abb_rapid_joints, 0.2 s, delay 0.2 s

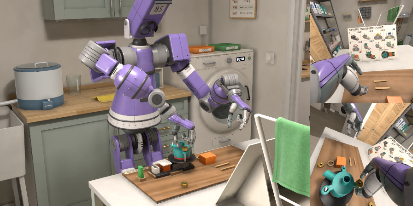R joints 116 33 -134 99 94 -17 9, 479 -67 132, 1 0 -100, 59 81 0, 17, tips 15 25 124, 15 70 126, 6 43 74, -10 40 66. L joints 27 30 -7 116 35 -81 45, 484 194 164, 11 -46 -88, -97 -25 0, 23, tips 15 -20 125, 15 -73 126, 7 -43 74, -10 -40 66. Torso joints 535. Base. Camera 1665 -889 665, -84 49 -24, 51 86 -3
T_ROB_R: MoveAbsJ [115.8,32.7,-134.4,99.3,94.3,-17.1,9.0], vmax, fine, tool0;
T_ROB_R: g_MoveTo 17.2;
T_ROB_R: Set_thumb [15.4,24.5,124.0];
T_ROB_R: Set_index [15.3,70.3,125.6];
T_ROB_R: Set_middle [6.3,43.2,74.0];
T_ROB_R: Set_ring [-9.9,40.1,65.8];
T_ROB_L: MoveAbsJ [26.7,29.9,-6.7,115.5,35.4,-81.0,45.4], vmax, fine, tool0;
T_ROB_L: g_MoveTo 22.8;
T_ROB_L: Set_thumb [14.6,-20.1,124.7];
T_ROB_L: Set_index [15.0,-72.9,125.5];
T_ROB_L: Set_middle [6.5,-43.0,74.1];
T_ROB_L: Set_ring [-9.8,-40.2,65.9];
Set_torso [535.0];
Set_base [0.0,0.0,0.0];

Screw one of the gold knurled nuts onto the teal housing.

T_ROB_R: MoveAbsJ [100.1,38.3,-111.2,90.2,112.8,-36.7,-35.2], vmax, fine, tool0;
T_ROB_R: Set_thumb [15.5,24.3,124.0];
T_ROB_R: Set_index [15.3,69.6,125.6];
T_ROB_R: Set_middle [6.2,43.3,74.2];
T_ROB_R: Set_ring [-10.0,40.8,65.2];
T_ROB_L: MoveAbsJ [26.7,29.8,-6.7,115.5,35.4,-81.0,45.4], vmax, fine, tool0;
T_ROB_L: g_MoveTo 22.9;
T_ROB_L: Set_thumb [14.7,-19.9,124.6];
T_ROB_L: Set_index [15.0,-72.7,125.5];
T_ROB_L: Set_middle [6.5,-43.1,74.3];
T_ROB_L: Set_ring [-9.8,-40.5,65.4];
Set_base [0.1,0.0,0.0];
